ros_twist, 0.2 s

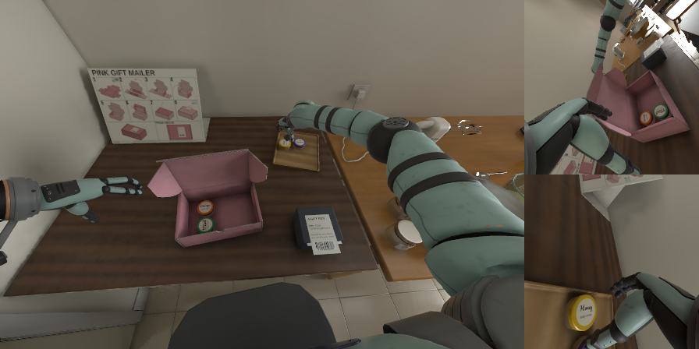R 731 -247 78, 13 -27 -95, 90 43 0, 72, tips 13 -3 104, 18 81 105, 3 82 105. L 388 249 231, 20 -8 -98, -48 86 -17, 81, tips 13 10 103, 17 -87 105, 3 -90 105. Base. Head -11 43. Camera 156 -15 579, 59 -14 -79, -19 -98 3

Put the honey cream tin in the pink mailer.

right_twist: {linear: {x: -0.001, y: -0.002, z: -0.075}, angular: {x: 0.00, y: 0.00, z: 0.00}}
right_gripper: {position: 0.072}
right_thumb: {thumb_x: 0.000, thumb_y: 0.000, thumb_z: 0.000}
right_index: {index_x: 0.000, index_y: 0.000, index_z: 0.000}
right_middle: {middle_x: 0.000, middle_y: 0.000, middle_z: 0.000}
left_twist: {linear: {x: 0.000, y: 0.000, z: 0.000}, angular: {x: 0.00, y: 0.00, z: 0.00}}
left_gripper: {position: 0.080}
left_thumb: {thumb_x: 0.000, thumb_y: 0.000, thumb_z: 0.000}
left_index: {index_x: 0.000, index_y: 0.000, index_z: 0.000}
left_middle: {middle_x: 0.000, middle_y: 0.000, middle_z: 0.000}
cmd_vel: {linear: {x: 0.000, y: 0.000}, angular: {z: 0.00}}
head: {pan: 0.00, tilt: 0.00}
